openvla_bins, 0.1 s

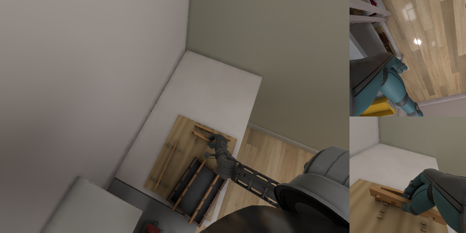R 189 135 858, -30 14 94, 49 -82 28, 6, tips 15 37 125, 24 58 125, 6 58 125, -10 42 58. L 178 797 559, -24 97 -4, 8 -2 -100, 96, tips 15 12 123, 21 -106 124, 4 -106 125, -13 -107 122. Base. Head -35 69. Camera 969, 0 -37 -93

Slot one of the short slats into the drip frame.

123 145 122 128 129 131 0 128 128 128 128 128 128 128 128 128 128 128 128 128 128 128 128 128 128 255 128 128 128 128 128 128 128 128 128 128 128 128 128 128 128 128 128
